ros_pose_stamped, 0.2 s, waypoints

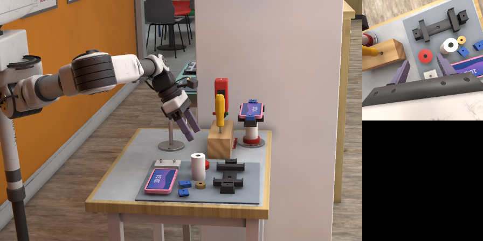R 706 123 115, 47 -6 -88, -14 -99 -1, 69. Base. Camera 859 -1476 665, -11 95 -30, 99 11 -3
pose: {position: {x: 0.7061, y: 0.1232, z: 0.1154}, orientation: {x: 0.967, y: -0.067, z: 0.246, w: 0.014}}
gripper: {position: 0.0693}
base: {forward: 0.0000, left: 0.0000, turn_left: 0.000}

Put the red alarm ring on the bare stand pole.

pose: {position: {x: 0.7199, y: 0.1144, z: 0.0915}, orientation: {x: 0.954, y: -0.149, z: 0.259, w: 0.039}}
base: {forward: -0.0002, left: 0.0000, turn_left: 0.000}
